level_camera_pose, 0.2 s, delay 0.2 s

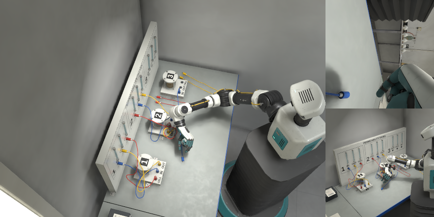R 98 1670 768, -30 64 -70, 90 -4 -43, 13, tips 15 27 124, 15 66 125, 6 43 75, -10 40 66, -22 40 59. Base. Camera 1762, -1 85 53, 100 1 0
R525918442470564430590496457013t500500500i500500500m500500500r500500500l500500500 B500500500

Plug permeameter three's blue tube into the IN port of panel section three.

R527924442471557423594500465012
